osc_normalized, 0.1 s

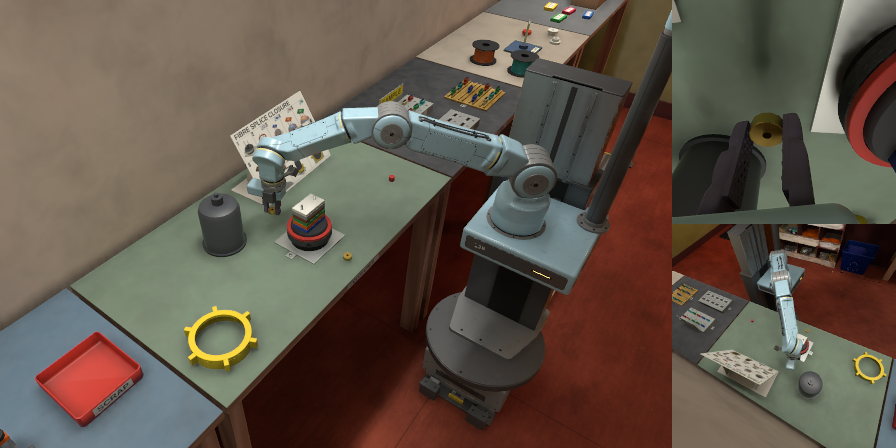R 461 -573 67, 0 0 -100, -29 96 0, 24. Camera 1303 264 1040, -61 -45 -66, -60 80 0

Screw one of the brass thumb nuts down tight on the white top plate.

[-0.002, 0.050, 0.124, 0.005, 0.003, 0.226, 1.00]
